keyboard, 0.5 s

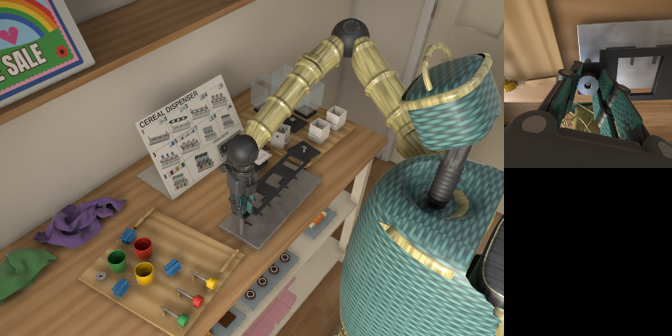R 3 1087 1011, 0 100 0, 82 0 57, 26. Base. Camera 1229, 2 67 74, 100 -3 0

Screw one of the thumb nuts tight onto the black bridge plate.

> e53 z10
